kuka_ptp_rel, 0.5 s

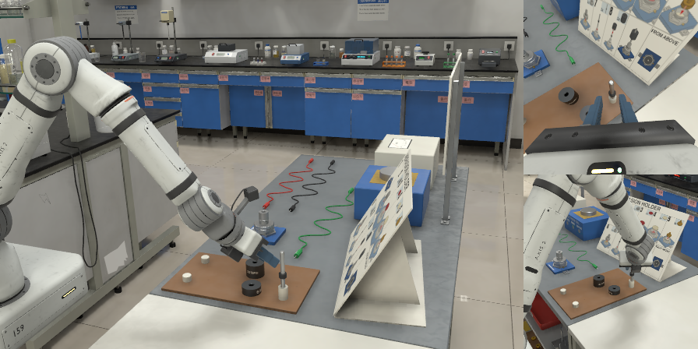R joints -13 31 113 89 29 55, 616 244 121, 38 59 -71, 85 -53 1, 30. Torso joints 515. Base. Camera 1007 -760 677, -35 88 -32, 93 36 -4

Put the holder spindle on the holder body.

PTP_REL {A1 -1.79, A2 3.30, A3 -3.57, A4 1.40, A5 -1.29, A6 0.53}
